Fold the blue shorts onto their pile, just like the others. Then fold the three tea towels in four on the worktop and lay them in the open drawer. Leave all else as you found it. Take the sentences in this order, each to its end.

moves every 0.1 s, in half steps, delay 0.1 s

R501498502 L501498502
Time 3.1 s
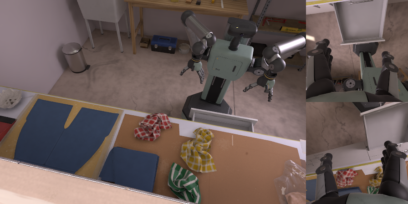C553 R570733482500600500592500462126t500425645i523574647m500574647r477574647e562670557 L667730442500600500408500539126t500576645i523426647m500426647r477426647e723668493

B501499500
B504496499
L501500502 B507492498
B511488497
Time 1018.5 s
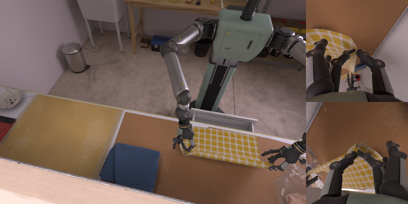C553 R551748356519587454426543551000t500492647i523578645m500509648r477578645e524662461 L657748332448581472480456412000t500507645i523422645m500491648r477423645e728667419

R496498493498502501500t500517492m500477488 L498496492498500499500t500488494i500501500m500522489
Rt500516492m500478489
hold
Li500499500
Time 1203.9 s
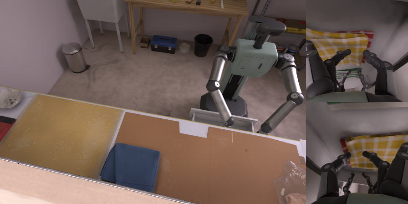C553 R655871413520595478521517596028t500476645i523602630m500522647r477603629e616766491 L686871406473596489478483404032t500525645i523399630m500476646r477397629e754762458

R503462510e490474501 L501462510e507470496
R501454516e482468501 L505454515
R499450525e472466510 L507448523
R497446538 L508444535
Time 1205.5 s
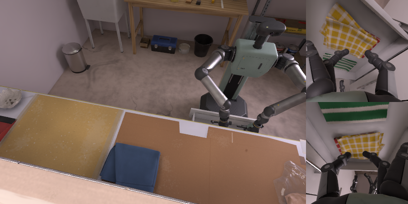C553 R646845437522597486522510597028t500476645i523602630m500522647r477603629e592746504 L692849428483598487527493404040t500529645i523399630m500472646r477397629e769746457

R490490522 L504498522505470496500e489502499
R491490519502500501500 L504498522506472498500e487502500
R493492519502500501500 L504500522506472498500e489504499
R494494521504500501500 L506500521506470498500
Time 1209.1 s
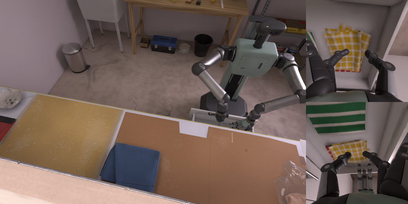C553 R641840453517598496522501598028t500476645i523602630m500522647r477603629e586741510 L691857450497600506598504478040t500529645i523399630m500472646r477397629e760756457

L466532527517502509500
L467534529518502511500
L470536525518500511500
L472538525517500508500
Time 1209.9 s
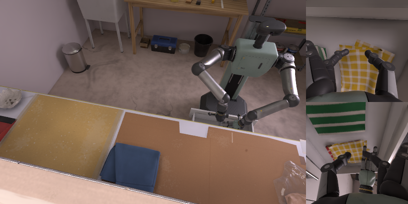C553 R641840453517598496522501598028t500476645i523602630m500522647r477603629e586741510 L678873460488596524596517478040t500529645i523399630m500472646r477397629e752769460

L485538519
L491526511
L498512507
L501502502
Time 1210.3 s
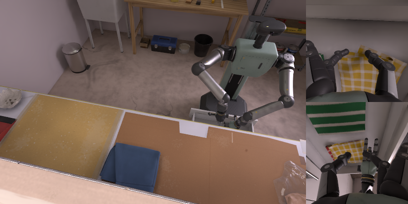C553 R641840453517598496522501598028t500476645i523602630m500522647r477603629e586741510 L675881464488596524596517478040t500529645i523399630m500472646r477397629e747776462

hold
hold
L501504502
L501510502
L499512502
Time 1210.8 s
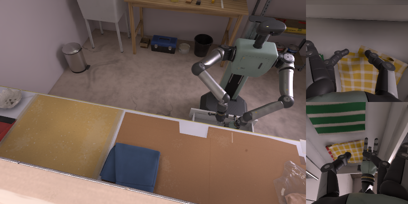C553 R641840453517598496522501598028t500476645i523602630m500522647r477603629e586741510 L674881464488596524596517478040t500529645i523399630m500472646r477397629e747776463

L498512501
L498512501
L499510502
L499508502
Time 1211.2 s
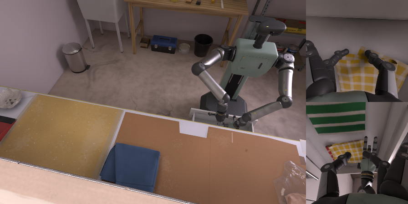C553 R641840453517598496522501598028t500476645i523602630m500522647r477603629e586741510 L674884464488596524596517478040t500529645i523399630m500472646r477397629e745778463

hold
hold
L501504502
L498502501
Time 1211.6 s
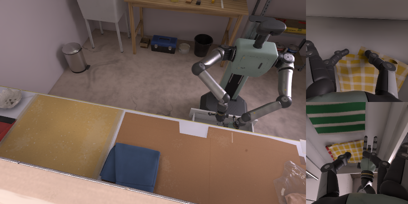C553 R641840453517598496522501598028t500476645i523602630m500522647r477603629e586741510 L674884464489597523596516478040t500529644i523399630m500472646r477397629e744778464

L494500502
L492500500
L490502501t500500501
L490502501
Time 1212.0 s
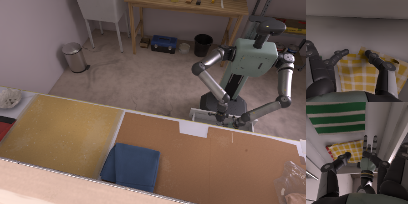C553 R641840453517598496522501598028t500476645i523602630m500522647r477603629e586741510 L673884463489597524596517478040t500530645i523399630m500472646r477397629e744778464

L490502503
L490502503
L488502501e485498500
L488502501
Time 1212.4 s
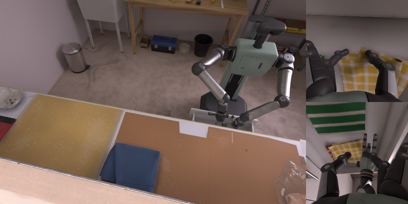C553 R641840453517598496522501598028t500476645i523602630m500522647r477603629e586741510 L670884464489597523596517478041t500530645i523399630m500472646r477397629e741778464

L488502503501500502500
L488502503
L490502501t500499500
L490502501
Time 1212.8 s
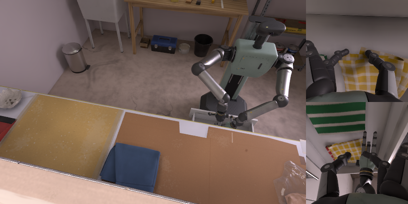C553 R641840453517598496522501598028t500476645i523602630m500522647r477603629e586741510 L668884464489597524596517478041t500530645i523399630m500472646r477397629e738777465

L490502503
L488502503t500499500
L490502501
L490502501
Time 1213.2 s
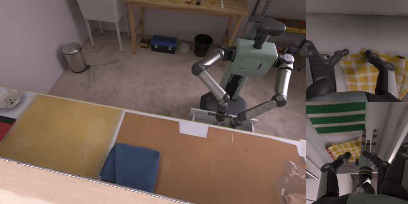C553 R641840453517598496522501598028t500476645i523602630m500522647r477603629e586741510 L665884463489596524596517478041t500530645i523399630m500472646r477397629e735777466

Lt500499500
hold
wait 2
L501492504t500499500
L503482503
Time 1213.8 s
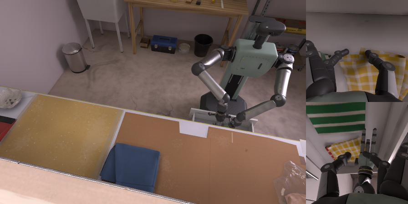C553 R641840453517598496522501598028t500476645i523602630m500522647r477603629e586741510 L664884463489596524596517478040t500530645i523399630m500472646r477397629e735777466

L508470500
L512466499500500500500
L524468491499500498500t500501500
L533474486
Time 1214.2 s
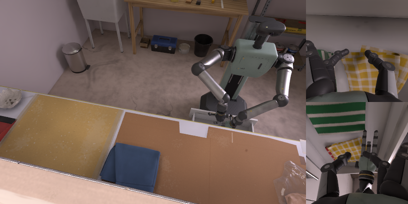C553 R641840453517598496522501598028t500476645i523602630m500522647r477603629e586741510 L666879463488596523596517478040t500529645i523399630m500472646r477397629e738775464

L542480479501500498500
L546484478501500496500
L548490480499500496500
L547494482499500496500
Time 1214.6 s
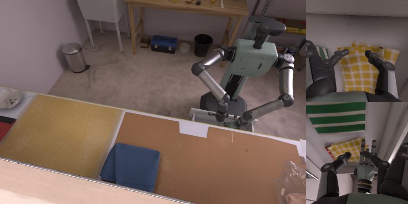C553 R641840453517598496522501598028t500476645i523602630m500522647r477603629e586741510 L674874459490597524597515478040t500530645i523399630m500472646r477397629e745771461

L545498485498500494500
L544500487498500492500
L535500492498500494500e507490496
L524500495499500496500
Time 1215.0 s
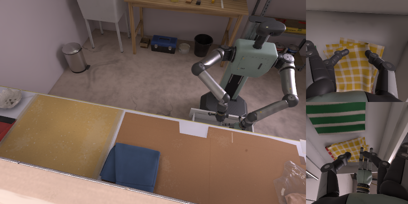C553 R641840453517598496522501598028t500476645i523602630m500522647r477603629e586741510 L684874455494597522597510478040t500530645i523399630m500472646r477397629e751770460

L512500499
hold
hold
L504500501499500498500
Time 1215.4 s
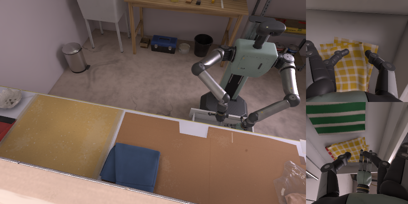C553 R641840453517598496522501598028t500476645i523602630m500522647r477603629e586741510 L687874455496598522597509478040t500530645i523399630m500472646r477397629e752768459

L508502500499500496500
L513504500498500492500
L513508500499500490500
L509512502499500490500
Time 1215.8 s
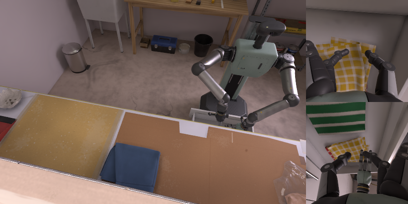C553 R641840453517598496522501598028t500476645i523602630m500522647r477603629e586741510 L689875454501598521598503478040t500530645i523399630m500472646r477397629e749769460

L505514503497500490500
L503518503498500492500
L502522501498500492500
L501522502498500494500
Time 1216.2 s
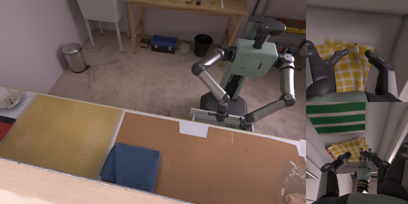C553 R641840453517598496522501598028t500476645i523602630m500522647r477603629e586741510 L690879454507598520598498478040t500530645i523399630m500472646r477397629e746770461

L501518502499500496500
L500510500
hold
hold
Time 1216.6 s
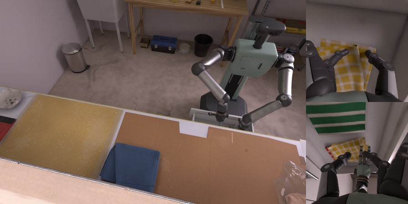C553 R641840453517598496522501598028t500476645i523602630m500522647r477603629e586741510 L690882454510598519598495478040t500530645i523399630m500472646r477397629e741773463

hold
L502502501
L502506501
hold
hold
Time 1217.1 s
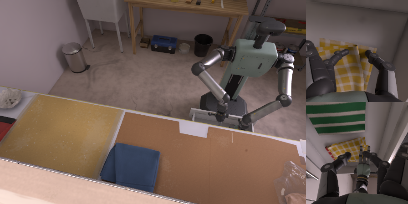C553 R641840453517598496522501598028t500476645i523602630m500522647r477603629e586741510 L690883454509598519597495478040t500530645i523399630m500472646r477397629e741773463

hold
L501498502t500496500m500503501
L499500502t500493500m500506500
L497500503t500490500m500509500
L497500503t500488500m500511500
L495498504t500488500m500512500
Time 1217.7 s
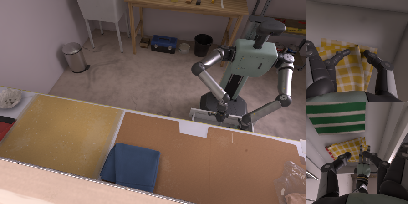C553 R641840453517598496522501598028t500476645i523602630m500522647r477603629e586741510 L689883455509598519597495478031t500525645i523399630m500477646r477397629e741773463

L494498502t500495498m500507498
L496500501t500486494i500501501m500520491r500503503
L497500503t500478490i500505504m500531483r500506505
L495498504t500478490i500508506m500529484r500508506
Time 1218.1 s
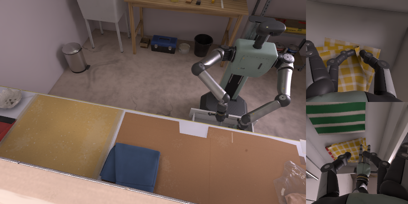C553 R641840453517598496522501598028t500476645i523602630m500522647r477603629e586741510 L688884455510598519597495478000t500511642i523399631m500493642r477399630e739774463

L494498502t500482491i500507506r500506505
L494498502i500507505m500524486r500506505
Lt500484492i500507504m500523488r500507505
L499500502i500507504m500521489r500506504
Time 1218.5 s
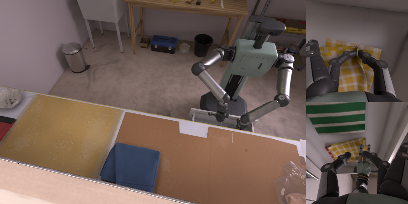C553 R641840453517598496522501598028t500476645i523602630m500522647r477603629e586741510 L687883455510598519597495478000t500510643i523407637m500494643r477405636e738774464

Lt500485493i500507504m500520489
Lt500486493i500507504m500519490r500505503
Lt500487494i500507504m500518491r500506504
Lm500517492r500507504
